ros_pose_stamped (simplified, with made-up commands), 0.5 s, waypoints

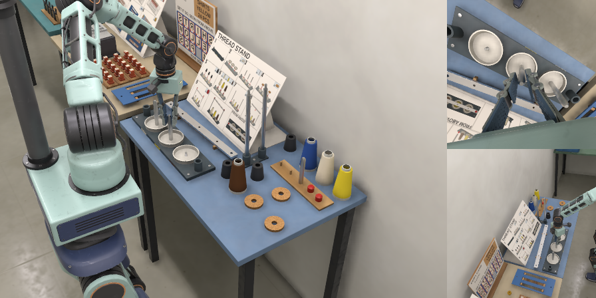R 382 383 104, 0 0 -100, -75 67 0, 20. Base. Camera -187 -1024 1151, 38 69 -62, 87 -49 0
pose: {position: {x: 0.3816, y: 0.3834, z: 0.1042}, orientation: {x: -0.409, y: 0.912, z: -0.001, w: 0.000}}
gripper: {position: 0.0204}
base: {forward: 0.0000, left: 0.0000, turn_left: 0.000}

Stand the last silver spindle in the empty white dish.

pose: {position: {x: 0.3795, y: 0.3805, z: 0.1151}, orientation: {x: -0.413, y: 0.911, z: -0.001, w: 0.000}}
gripper: {position: 0.0296}
base: {forward: 0.0000, left: -0.0001, turn_left: 0.000}
